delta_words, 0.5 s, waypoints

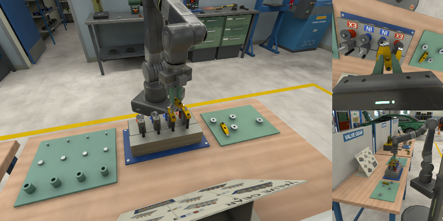R 30 369 527, 1 100 0, 84 -1 54, 19. Base. Camera 561, -1 63 78, 100 1 0

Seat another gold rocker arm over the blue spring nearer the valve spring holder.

R left 75 down 8 near 40 cw 18 close 3 B500500500
